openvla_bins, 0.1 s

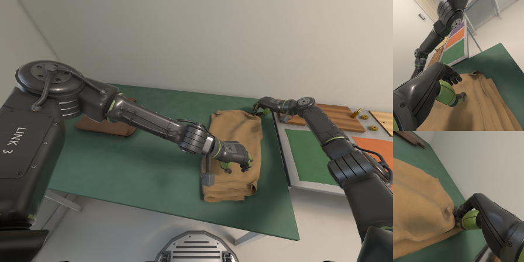R 303 -88 770, -25 39 88, -61 -77 17, 0, tips 13 39 125, 25 49 125, 5 53 126, -10 43 56, -22 42 51. L 135 130 511, 22 63 75, -97 23 8, 31, tips 15 -24 124, 21 -70 125, 4 -70 125, -12 -71 121, -28 -73 109. Base. Head 0 48. Camera 1308, 0 -67 -75

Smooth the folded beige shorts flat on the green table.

128 128 128 128 128 128 0 128 128 128 128 128 128 128 128 128 128 128 128 128 128 128 127 127 128 128 128 128 83 128 128 128 128 128 128 128 128 128 128 128 128 128 128 128 128 128 128 128 128
